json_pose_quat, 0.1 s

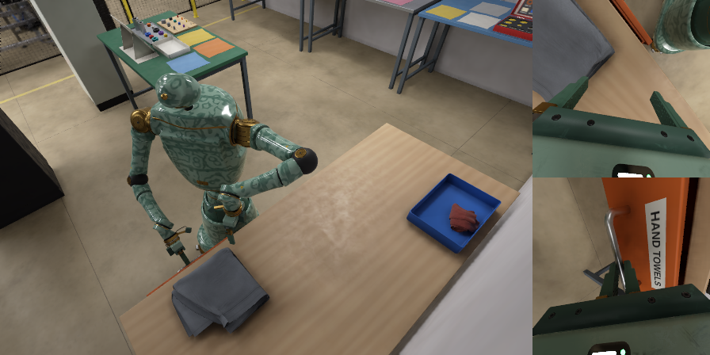R 477 15 701, 40 57 -72, 41 59 70, 12. L 383 264 941, 7 2 -100, -100 3 -7, 110. Base. Camera 948 606 1975, -62 -22 -75, -26 96 -6
{"right": {"position": [0.477, 0.015, 0.701], "rotation": [0.114, 0.277, 0.884, 0.359], "gripper": 0.012}, "left": {"position": [0.383, 0.264, 0.941], "rotation": [0.032, -0.695, 0.718, -0.017], "gripper": 0.110}, "base": [0.000, 0.000, 0.000]}

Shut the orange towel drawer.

{"right": {"position": [0.485, 0.026, 0.703], "rotation": [0.117, 0.277, 0.882, 0.363], "gripper": 0.000}}
